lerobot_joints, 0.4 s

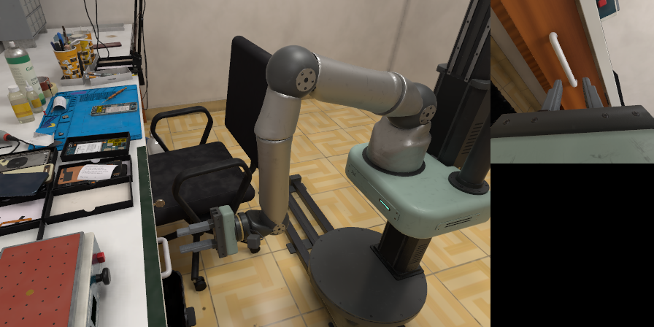R joints -6 64 3 118 7 -92 -75, 643 63 42, 100 1 0, 1 -30 95, 33. Torso joints 348. Camera 661 588 614, -25 -78 -57, -95 30 0
{"j1.pos": -6.5, "j2.pos": 63.6, "j3.pos": 2.9, "j4.pos": 118.1, "j5.pos": 7.4, "j6.pos": -91.8, "j7.pos": -74.8, "grip.pos": 30, "t1.pos": 347.7}

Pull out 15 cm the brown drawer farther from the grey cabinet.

{"j1.pos": -13.4, "j2.pos": 65.1, "j3.pos": -1.2, "j4.pos": 110.5, "j5.pos": 13.0, "j6.pos": -85.1, "j7.pos": -89.8, "grip.pos": 30, "t1.pos": 347.8}
